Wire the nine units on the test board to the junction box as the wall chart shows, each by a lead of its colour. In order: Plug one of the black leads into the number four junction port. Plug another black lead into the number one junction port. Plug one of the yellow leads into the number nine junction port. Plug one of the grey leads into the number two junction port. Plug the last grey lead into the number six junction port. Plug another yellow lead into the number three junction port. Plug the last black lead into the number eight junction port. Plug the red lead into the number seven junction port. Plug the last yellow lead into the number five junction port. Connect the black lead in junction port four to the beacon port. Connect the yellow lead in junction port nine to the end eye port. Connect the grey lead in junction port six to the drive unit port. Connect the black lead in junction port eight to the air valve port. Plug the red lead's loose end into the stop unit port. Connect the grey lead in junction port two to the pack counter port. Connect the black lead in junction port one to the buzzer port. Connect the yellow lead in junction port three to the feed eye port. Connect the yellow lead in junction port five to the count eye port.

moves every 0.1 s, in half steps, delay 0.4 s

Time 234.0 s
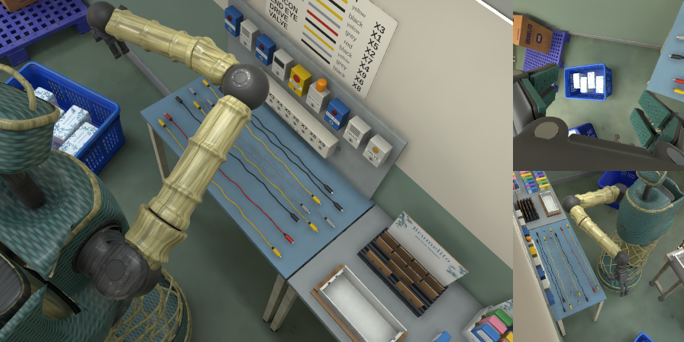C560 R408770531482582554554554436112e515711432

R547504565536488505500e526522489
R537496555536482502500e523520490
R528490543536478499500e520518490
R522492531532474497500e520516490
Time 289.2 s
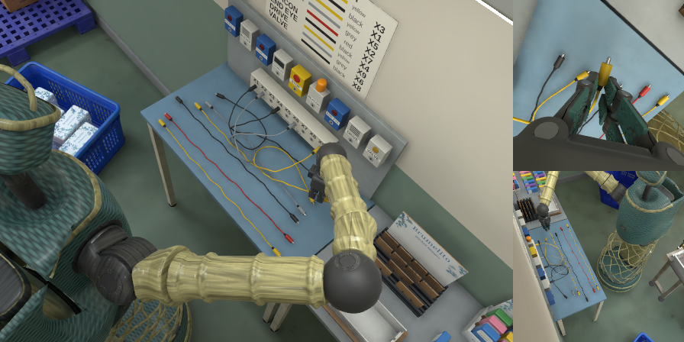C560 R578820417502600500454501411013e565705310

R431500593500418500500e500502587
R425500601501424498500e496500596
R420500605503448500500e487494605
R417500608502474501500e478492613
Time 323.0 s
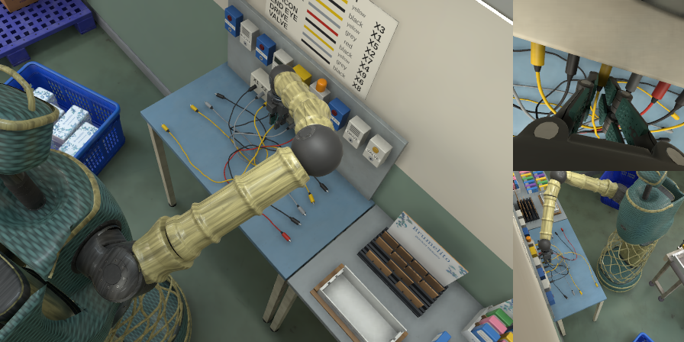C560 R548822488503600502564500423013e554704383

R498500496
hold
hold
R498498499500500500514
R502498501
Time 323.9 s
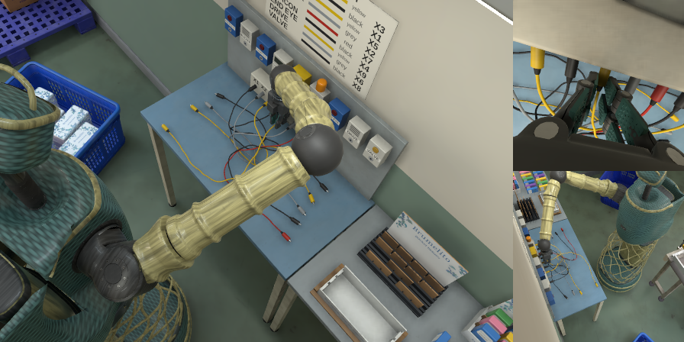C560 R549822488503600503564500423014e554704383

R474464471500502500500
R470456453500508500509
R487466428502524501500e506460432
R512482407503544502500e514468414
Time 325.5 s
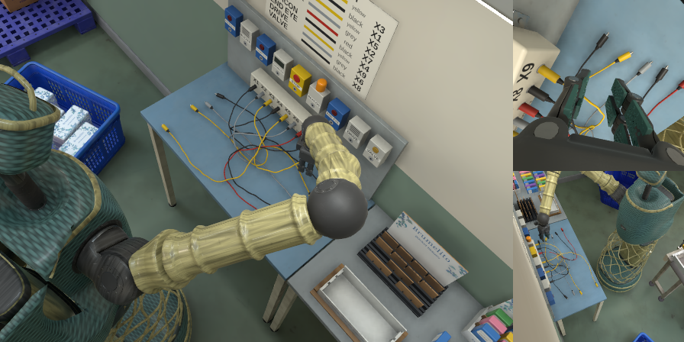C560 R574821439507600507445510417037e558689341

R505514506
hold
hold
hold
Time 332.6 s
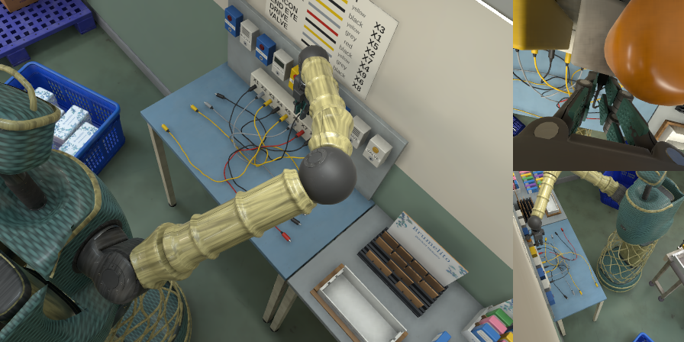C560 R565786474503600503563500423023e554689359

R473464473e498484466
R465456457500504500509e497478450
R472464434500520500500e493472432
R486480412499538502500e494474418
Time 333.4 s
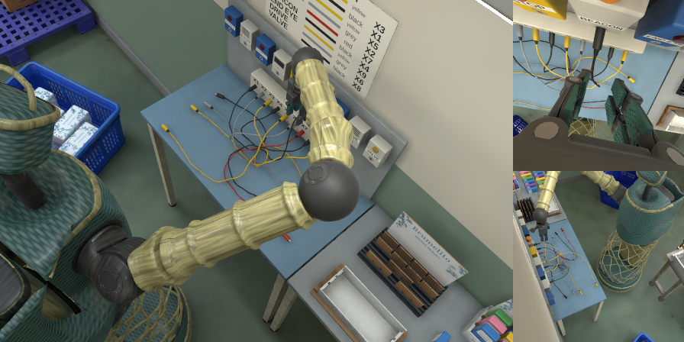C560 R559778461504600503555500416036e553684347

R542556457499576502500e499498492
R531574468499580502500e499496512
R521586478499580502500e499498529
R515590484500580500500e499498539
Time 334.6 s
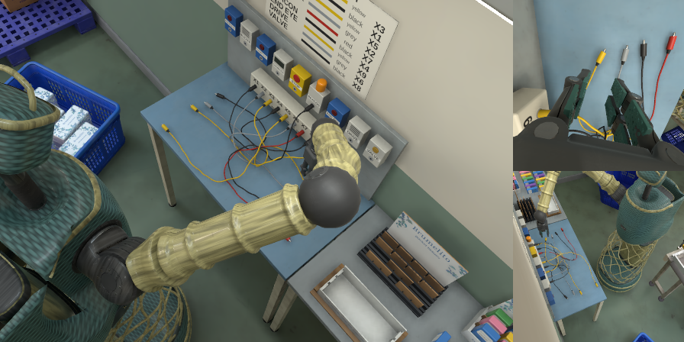C560 R575821432500600499409500459036e553682344

R500514500501500498500e504506505
hold
hold
hold
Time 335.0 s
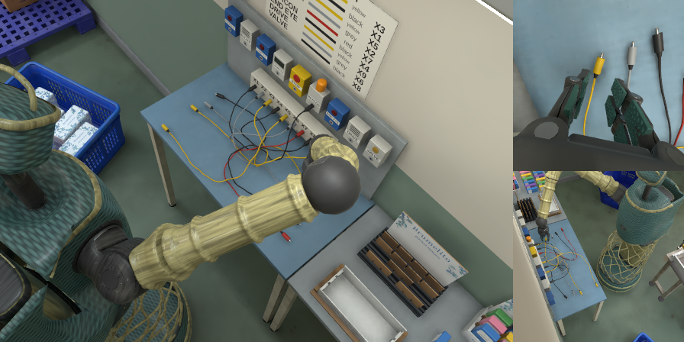C560 R576838431500600499404499472036e556689354

R502508501500500500488
R504520501
R506536502500502500500
R506546502
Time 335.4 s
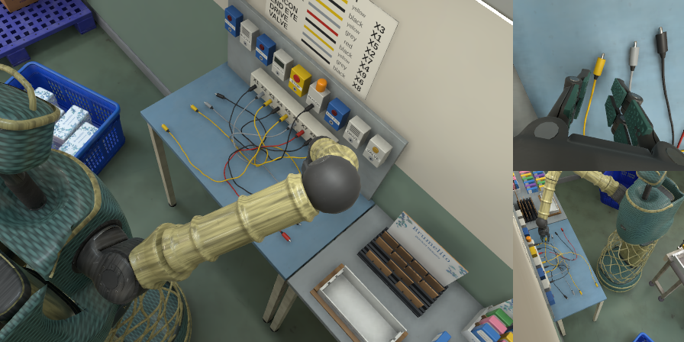C560 R576839431500600499404500472036e556690355

R503540502500502500500e510526517
R500526500
R498512499
hold
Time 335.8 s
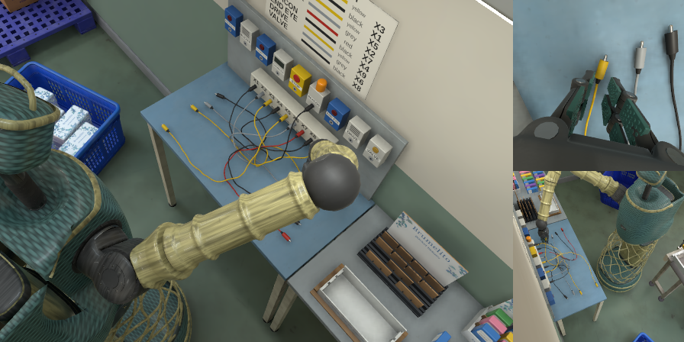C560 R577845431500600499404500473024e557693357

hold
R500500500500500500476
hold
hold
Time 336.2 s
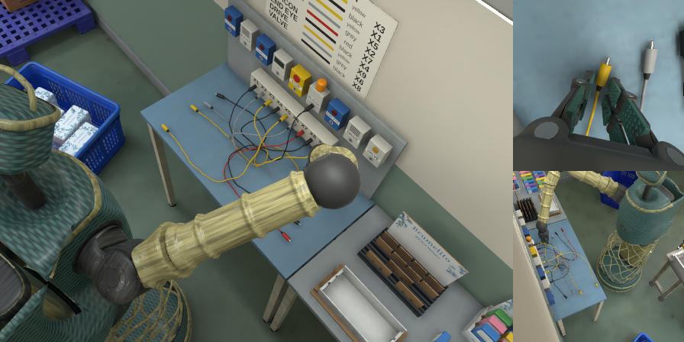C560 R578850431500600499404500473024e559697360

R499498502
hold
hold
hold
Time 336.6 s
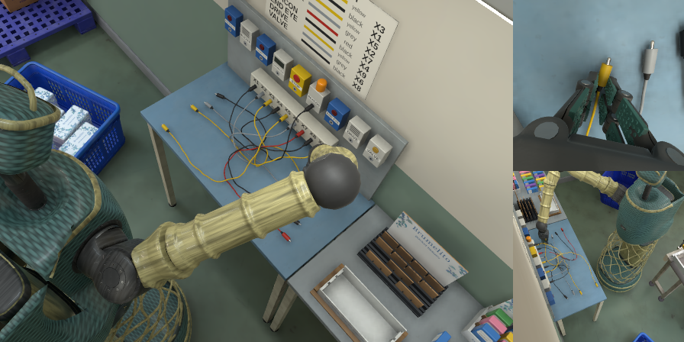C560 R578850431500600499404500473014e559697360

R500486500
R497470500500498500500
R496444499500488500500e494474468
R494424501498474499500e493468450
R493410502498452499500e494470438
R490408503498430499500e499478432
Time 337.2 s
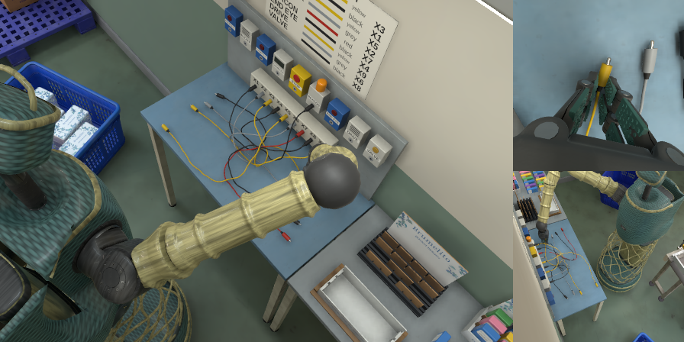C560 R578849431500600499404500473013e558696360

R490414503498420499500e503488432
R490424503498418499500e504496438
R492430504498418499500e505502444
R492430504497418500500e504504448
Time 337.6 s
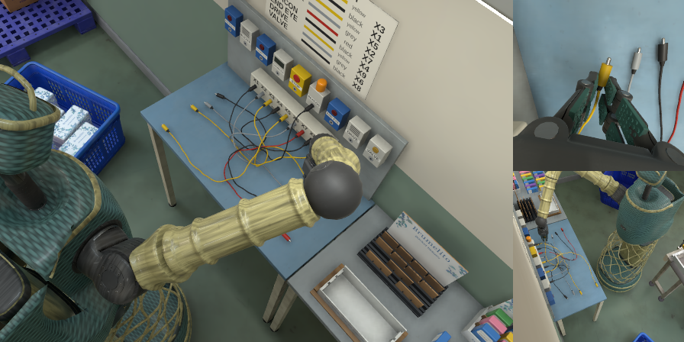C560 R577834431501600499412501453013e557690350

R492430504497418500500e504506451
R492430504498418499500e503506455
R491428506498418499500e503504460
R490424510498420499500e501504468
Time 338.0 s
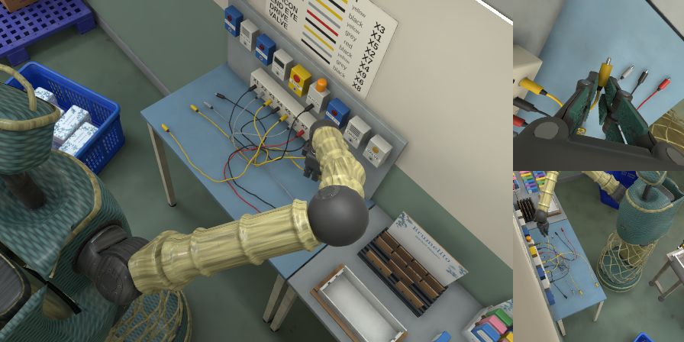C560 R575816432503600500456502410013e557688335

R493424527498426499500e500502490
R495432544498434499500e499498514
R497460560498456499500e499496544
R501488568500480500500e501498563
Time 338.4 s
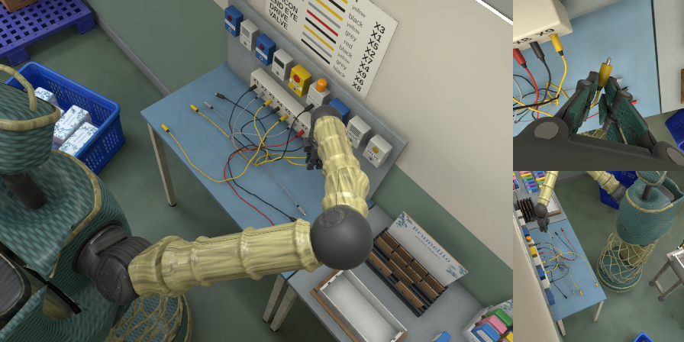C560 R573800433503600502518501402013e558689325

R504504555500492500500e501502553
R502508534
R500506513
hold
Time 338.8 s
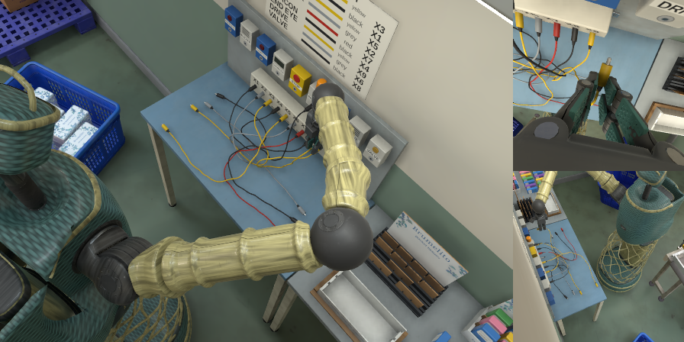C560 R572786442503600502561500421013e558689327

hold
hold
R506498512
R513496522
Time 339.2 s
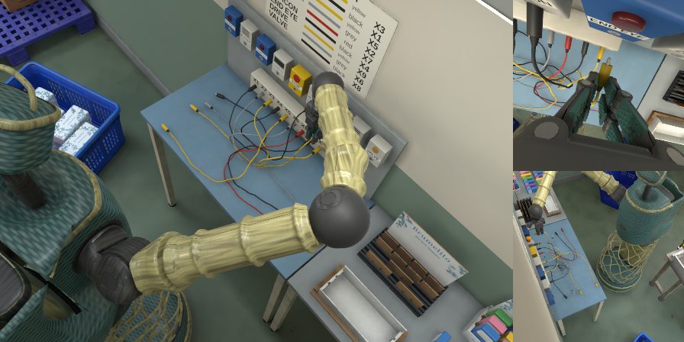C560 R573787450503600502564500423013e558689336

R515498524
R514500518
R513498512
R511498508
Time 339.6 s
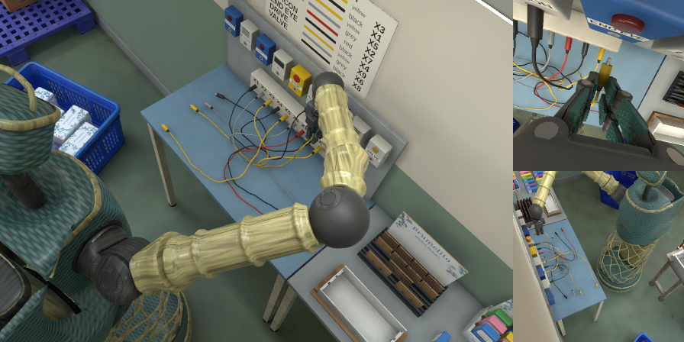C560 R574787451503600503564500423013e558689337

R513498510
R513498512e506508509
R515500514
R515500514
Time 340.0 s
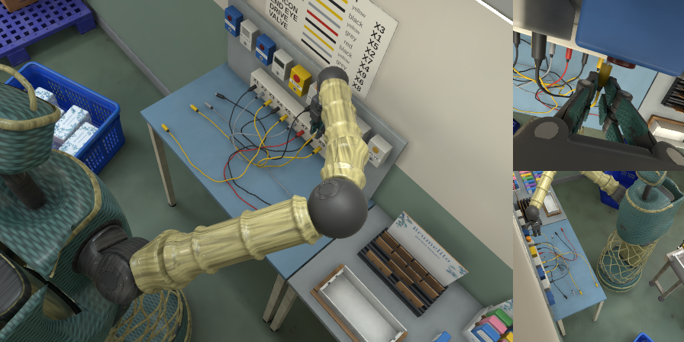C560 R577787455503600502564500423013e558690341

hold
hold
R503500502
R497500498
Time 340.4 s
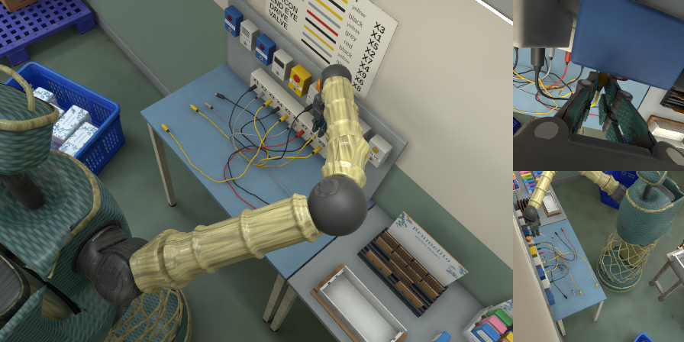C560 R579787456502600502563500423013e559691343

hold
hold
R496498499
hold
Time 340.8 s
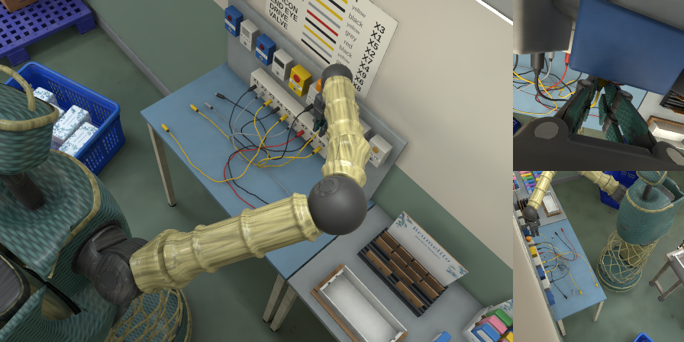C560 R580787457502600502563500423013e559691343

R497498500500500500514
R499500502
R500500503
hold
R495494496
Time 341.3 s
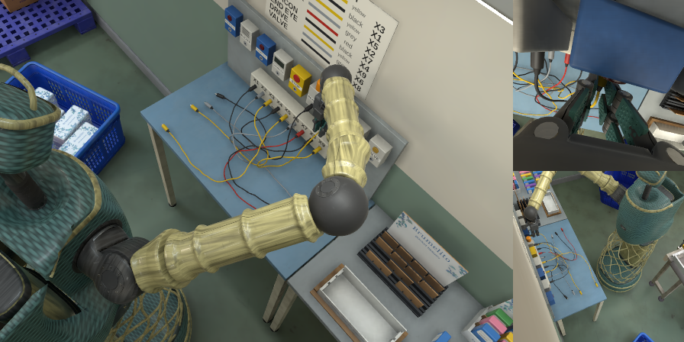C560 R580787457503600503563500423013e558690343

R487484490
R477470478
R463456463500504500500e491480451
R457462438500518500509e489480432
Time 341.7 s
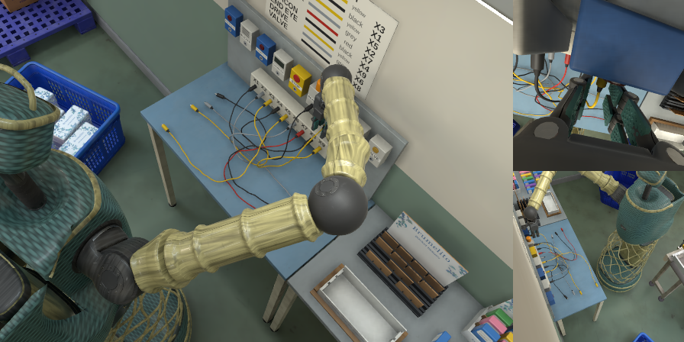C560 R580787457503600503563500423028e558691343

R458484412500538500500e486480415
R462514397500558503500e486484408
R464540394500574503500e485488416
R470564406498582503500e487492440
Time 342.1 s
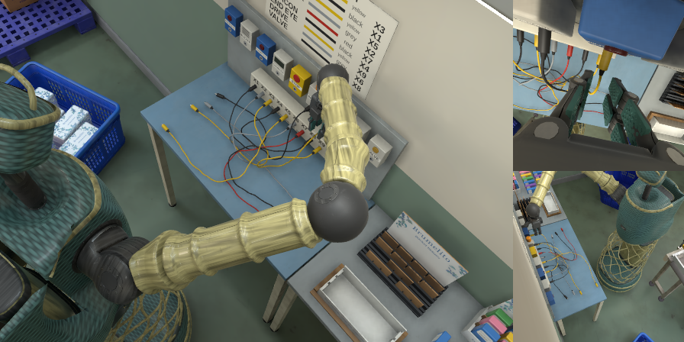C560 R575781452503600503562500422028e557687336

R478584429499586504500e492496474
R489602454500586503500e498496509
R496612475499586502500e503496542
R500620487499582502500e508502566
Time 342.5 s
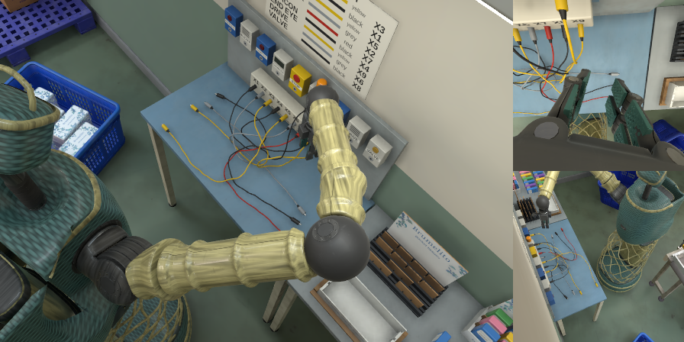C560 R566783431504600502526501403037e554684317

R500626493500576503500e514512578
R502620494502560501500e518522576
R504606495500534500500e521530566
R502582497500514500500e517530548
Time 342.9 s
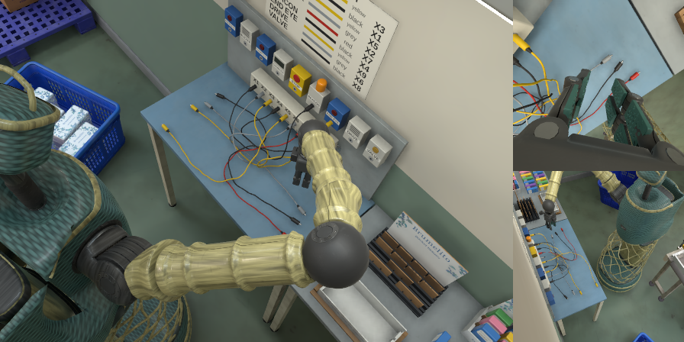C560 R563805419502600500461501408037e553683318

R500552500e511522528
R500524500
hold
R498500499
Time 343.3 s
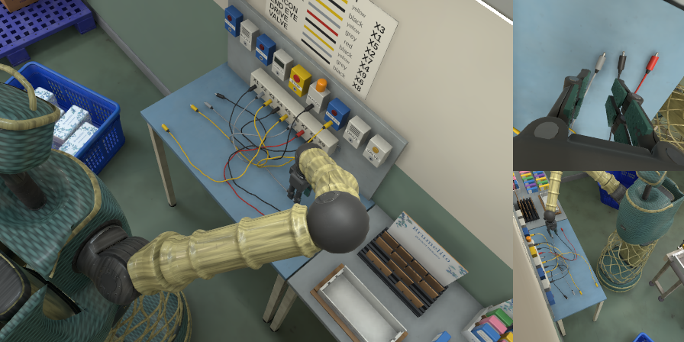C560 R564831418500600499425499434037e557687334

hold
hold
R500508503500504500488
R504520505500508500500
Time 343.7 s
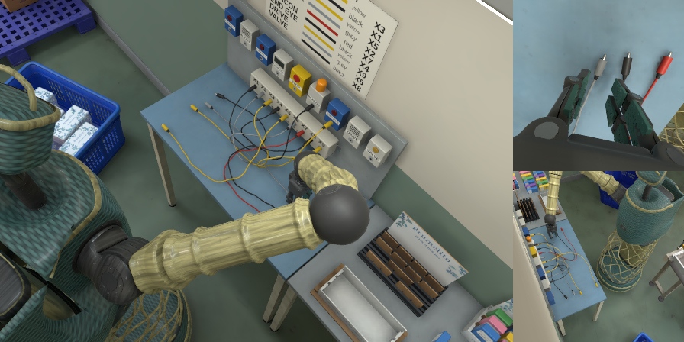C560 R564839417500600499424500435037e559690338

R505536506500512500500
R504548505501512498500e511522533
R502542501501508498500e509522524
R500526500e505514516
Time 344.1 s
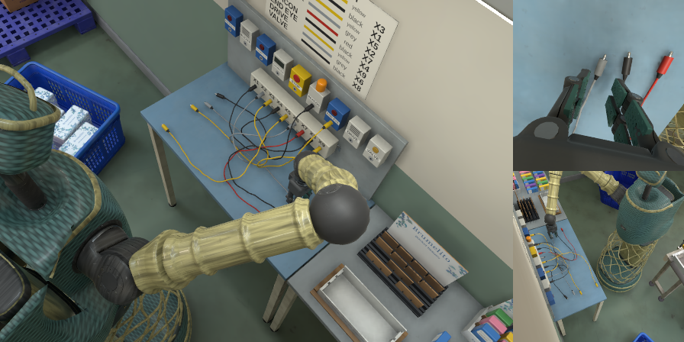C560 R564840417500600499423500436034e559691339

R498510499e502506507
Re500502503
hold
hold
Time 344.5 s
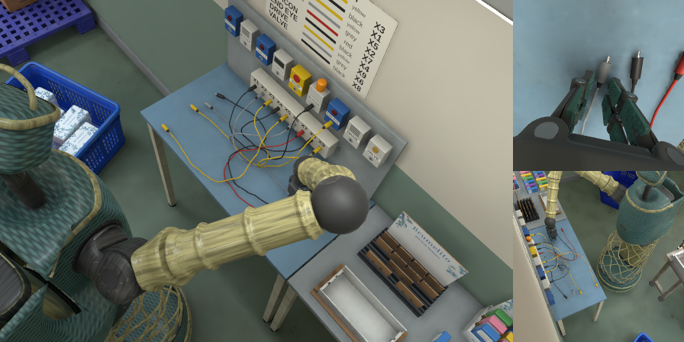C560 R565849418501600499418500442025e560695346

R499500502500500500476
hold
hold
R500500500
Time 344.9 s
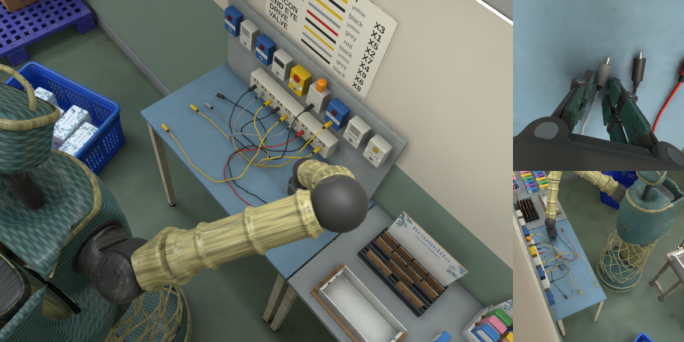C560 R565850418501600500418500442025e561696347

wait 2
R500486500
R500470500500498500500
R500442500500492500500e490476463
R500418500500480500500e487472443
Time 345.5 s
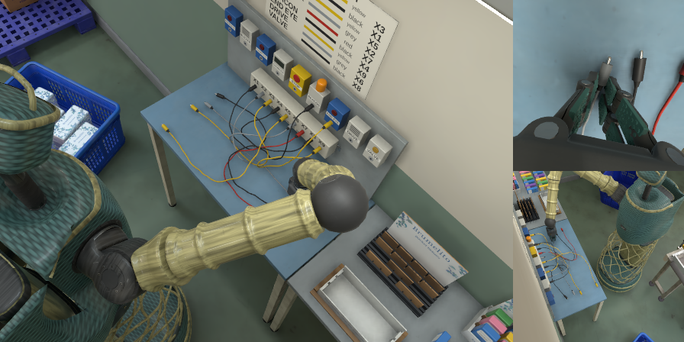C560 R565850418501600500418500442013e561696347

R502398501498454499500e489474424
R505390504498430499500e492482417
R506392505498420499500e494492421
R505402504498418499500e495500429
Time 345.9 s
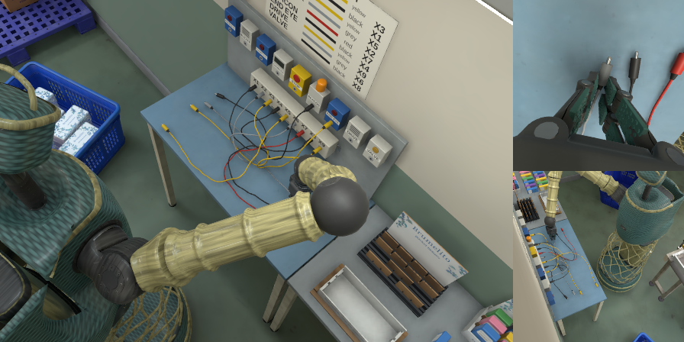C560 R566843418501600500420501440013e559692342

R505406504497416498500e497504438
R506406505497416498500e497508443
R510406507498416499500e497510453
R518406513498416499500e499510464
